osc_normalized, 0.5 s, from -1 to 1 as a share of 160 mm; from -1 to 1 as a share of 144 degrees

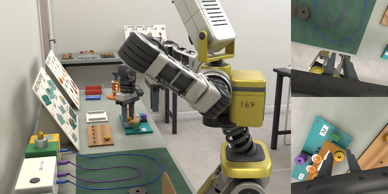R 407 -191 881, 0 0 -100, 42 91 0, 34. L 243 98 1031, 0 0 -100, 35 -94 0, 21. Base. Camera 51 1285 1413, 18 -94 -28, -98 -18 -1

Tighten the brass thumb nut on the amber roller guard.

[0.000, 0.002, 0.002, 0.000, 0.000, 0.426, 0.39, 0.000, 0.000, 0.000, 0.000, 0.000, 0.000, 0.62, 0.000, 0.000, 0.000]
